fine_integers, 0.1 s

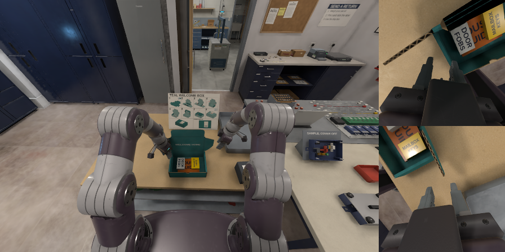R 504 -178 1026, 7 24 -97, 97 -25 0, 36. L 454 141 987, 7 -12 -99, -61 -79 5, 36. Base. Camera 25 1 1644, 72 1 -69, 1 -100 0
50408,-17803,102635,-23524,-18184,-3017,3600,45395,14055,98685,28865,-9803,1530,3642,0,0,0

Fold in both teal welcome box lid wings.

52736,-17397,102905,-20799,-20876,-2842,3600,47083,17848,100245,26179,-14842,1999,3642,0,17,0
